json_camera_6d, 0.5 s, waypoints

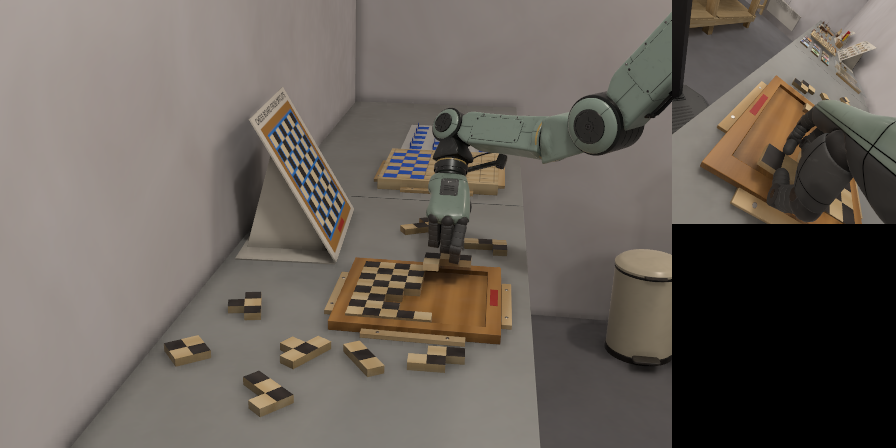R 229 69 1614, -1 94 33, -21 32 -92, 12, tips 22 34 129, 24 77 131, 8 54 76, -13 52 67. Base. Camera 660, 0 -94 -34
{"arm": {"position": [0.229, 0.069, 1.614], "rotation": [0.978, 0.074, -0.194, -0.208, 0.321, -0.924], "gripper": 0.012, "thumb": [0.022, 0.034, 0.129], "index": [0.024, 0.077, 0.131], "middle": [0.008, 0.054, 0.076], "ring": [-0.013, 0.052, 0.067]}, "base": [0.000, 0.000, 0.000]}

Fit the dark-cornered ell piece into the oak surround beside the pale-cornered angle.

{"arm": {"position": [0.232, 0.083, 1.615], "rotation": [0.980, 0.077, -0.184, -0.199, 0.328, -0.924], "gripper": 0.000, "thumb": [0.023, 0.050, 0.122], "index": [0.026, 0.063, 0.124], "middle": [0.008, 0.054, 0.076], "ring": [-0.013, 0.052, 0.067]}, "base": [0.000, 0.000, 0.000]}
